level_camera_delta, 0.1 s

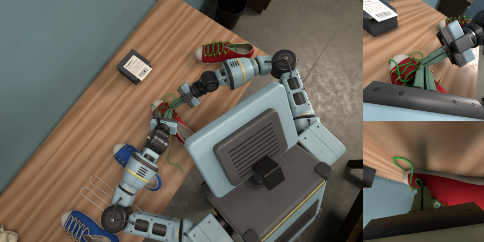R -28 1118 283, -77 51 -40, 60 35 -72, 2. L -42 1093 249, 20 63 75, 98 -9 -19, 3. Base. Camera 1175, 1 98 19, 100 -1 0

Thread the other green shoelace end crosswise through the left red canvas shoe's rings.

R500500500500500500513 L500500500500500500498 B500500500
